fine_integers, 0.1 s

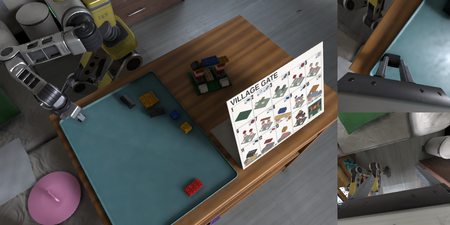R 281 -371 887, 0 0 -100, 0 -100 0, 110. L 236 396 809, -19 -9 -98, -42 91 0, 30. Base. Camera 202 1066 1735, -25 -44 -86, -83 55 -4
28105,-37053,88720,-31415,0,2,11000,23620,39593,80921,6362,-28672,681,3038,0,0,0

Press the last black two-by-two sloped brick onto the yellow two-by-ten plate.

28096,-37062,88702,-31425,1,16,11000,23539,39652,82021,6362,-28685,686,2040,18,0,0
